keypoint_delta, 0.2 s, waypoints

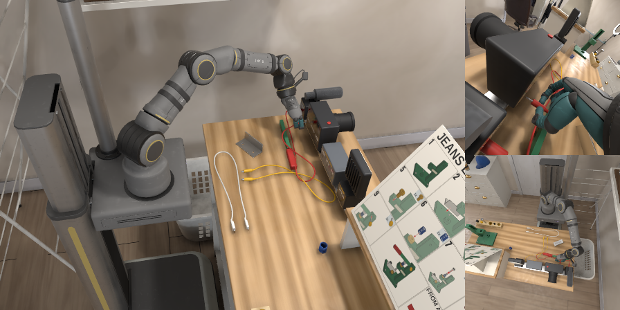R 220 976 1124, 21 97 12, 17 8 -98, 1, tips 14 29 91, 17 46 92, 6 38 53. Base. Camera 1030, 0 70 71, 100 0 0

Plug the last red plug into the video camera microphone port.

R500501498500499496499499504t502510496i500489492m500501500
